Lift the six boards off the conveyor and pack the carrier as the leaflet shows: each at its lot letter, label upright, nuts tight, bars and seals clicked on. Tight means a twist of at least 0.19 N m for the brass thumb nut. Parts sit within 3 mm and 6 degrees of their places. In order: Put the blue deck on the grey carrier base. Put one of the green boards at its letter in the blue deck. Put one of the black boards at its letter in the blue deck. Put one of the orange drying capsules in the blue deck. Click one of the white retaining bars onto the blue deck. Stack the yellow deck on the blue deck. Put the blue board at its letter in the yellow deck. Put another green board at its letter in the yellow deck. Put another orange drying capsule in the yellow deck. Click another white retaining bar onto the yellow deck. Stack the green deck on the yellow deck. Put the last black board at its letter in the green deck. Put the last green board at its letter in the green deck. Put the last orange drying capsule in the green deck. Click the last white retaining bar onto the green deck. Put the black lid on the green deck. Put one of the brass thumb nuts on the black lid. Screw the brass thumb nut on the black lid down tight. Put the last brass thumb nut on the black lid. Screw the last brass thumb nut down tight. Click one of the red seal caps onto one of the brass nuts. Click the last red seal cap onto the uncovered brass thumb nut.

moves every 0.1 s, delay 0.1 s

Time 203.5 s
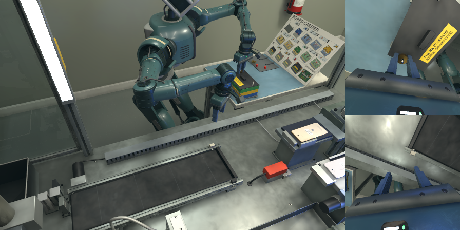C544 R548687441500600500446500416060e475641422 L598711557500600501418501443023e599644631

hold
hold
L500500500500501500511
hold
hold
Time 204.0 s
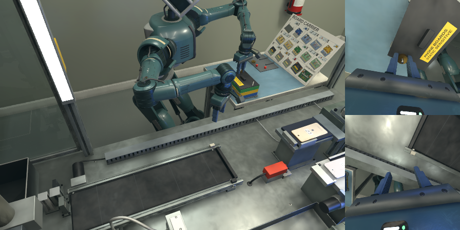C544 R548687441500600500446500416060e475641422 L598711557500600501417501444028e599644631

hold
L500497500
L500491500
L502481503
L505472509
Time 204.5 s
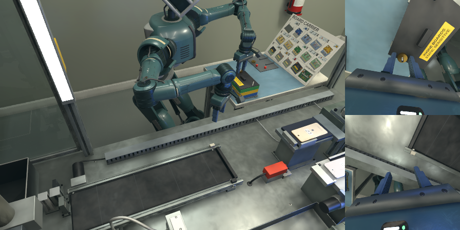C544 R548687441500600500446500416060e475641422 L598708557500600500417500445034e598643631

L508473514500492500500e492489513
L510481518500479500500e490490518
L512492521500470500500
L514497523500466501500
L514501523500466501500
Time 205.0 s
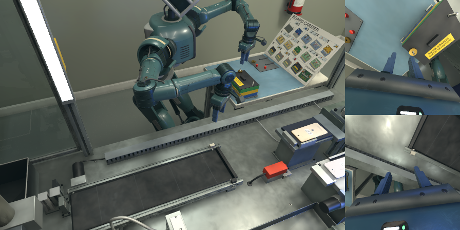C544 R548687441500600500446500416060e475641422 L603699566500600500438500421034e594639639

L514502523500466500500
L514504523501466500500
L514505523500466500500
L514506523500465500500e489503515
L514507523500466500500e489502514
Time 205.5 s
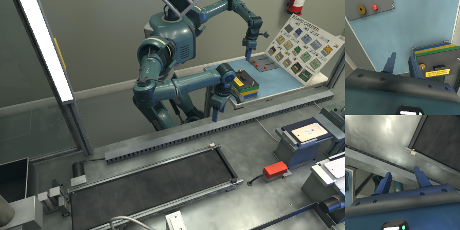C544 R548687441500600500446500416060e475641422 L611700578500600500497500400034e589642649

L514507522500466500500
L514508522500465500500
L513508522500466500500
L514509522500465500500
L514509522500466500500
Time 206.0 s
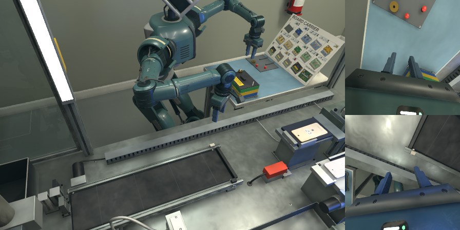C544 R548687441500600500446500416060e475641422 L618704590500600500558500418034e583645656

L514508522500466500500
L513508522500466500500
L513508522500466500500
L514508522500465500500e493500506
L514508522500466500500
